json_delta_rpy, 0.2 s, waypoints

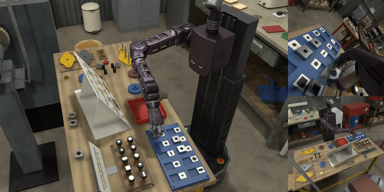R 503 172 906, 10 5 -99, 26 96 8, 31, tips 13 17 104, 20 60 105, 6 60 105, -9 35 47, -18 35 42. Base. Camera 1032 840 1843, -43 -63 -65, -83 56 1

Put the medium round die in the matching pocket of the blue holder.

{"arm": {"position": {"x": 6.7, "y": 26.2, "z": -21.4}, "rotation": {"roll": 0.1, "pitch": -0.6, "yaw": 0.5}, "grip": 0.20, "thumb": {"thumb_x": 2.0, "thumb_y": 23.6, "thumb_z": -7.0}, "index": {"index_x": -0.7, "index_y": -12.5, "index_z": -3.0}, "middle": {"middle_x": -0.7, "middle_y": -12.5, "middle_z": -4.2}, "ring": {"ring_x": -0.2, "ring_y": 0.2, "ring_z": -0.1}, "little": {"little_x": 0.4, "little_y": 0.0, "little_z": -0.1}}, "base": {"forward": 0.1, "left": -0.1, "turn_left": 0.0}}
